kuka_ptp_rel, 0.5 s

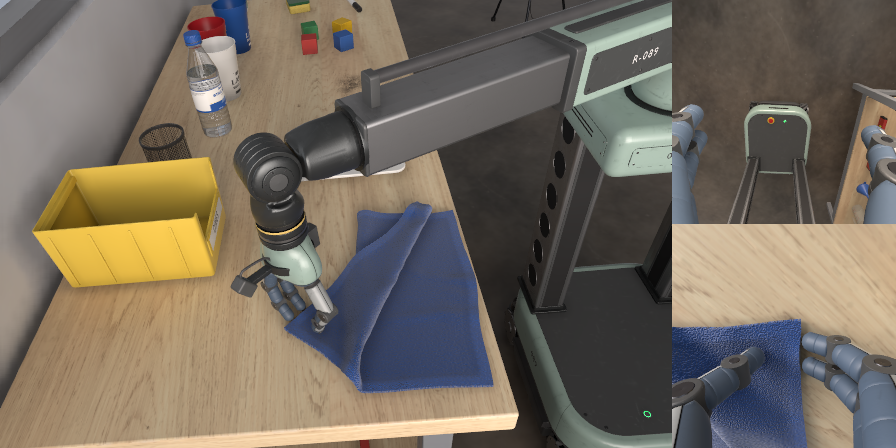R joints 65 90 261 3 -91 69, 343 -782 918, 4 4 -100, -70 -71 -5, 31, tips 0 -25 145, 12 23 146, -12 23 146. L joints -20 108 178 0 -108 110, 586 -24 1100, 0 0 -100, 0 -100 0, 126, tips 0 75 145, 12 -74 147, -12 -74 147. Torso joints 653. Camera 790 -702 1486, -74 -4 -67, 3 100 -9

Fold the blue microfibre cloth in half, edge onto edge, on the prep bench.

R: PTP_REL {A1 -0.03, A2 -0.12, A3 -0.8, A4 0.00, A5 0.13, A6 0.02}
R: GRIP(8.8)
R: SET_thumb({thumb_x 0.0, thumb_y 14.5, thumb_z -3.8})
R: SET_index({index_x 0.0, index_y -12.4, index_z -3.0})
R: SET_middle({middle_x 0.0, middle_y -13.1, middle_z -3.1})
